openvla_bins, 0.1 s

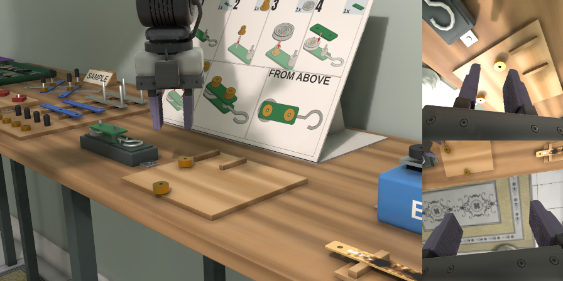R -85 -171 550, 31 79 53, 69 20 -70, 94. L -57 -32 882, 4 96 28, 100 -3 -6, 34. Camera 291, -4 -96 -28

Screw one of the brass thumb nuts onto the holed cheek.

128 128 128 128 128 128 255 131 132 127 128 133 130 94
